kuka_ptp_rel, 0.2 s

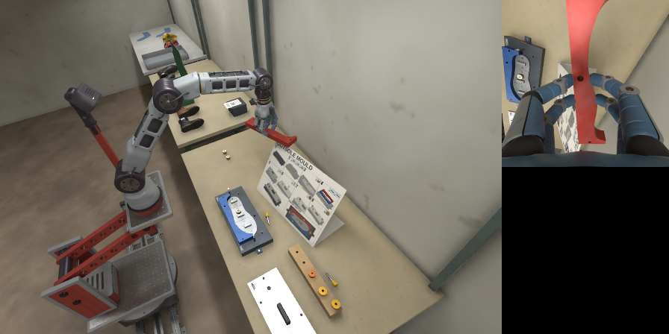R joints 8 35 65 0 80 -29, 943 -91 303, 0 -1 -100, 93 36 0, 19, tips 18 -22 145, 18 13 146, -18 22 146, -18 -22 146. Torso joints 378. Base. Camera 529 -1001 1035, 23 68 -69, 90 -42 -11

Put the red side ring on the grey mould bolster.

PTP_REL {A1 1.29, A2 -1.65, A3 2.85, A4 0.08, A5 -1.07, A6 10.83}
GRIP(3.7)
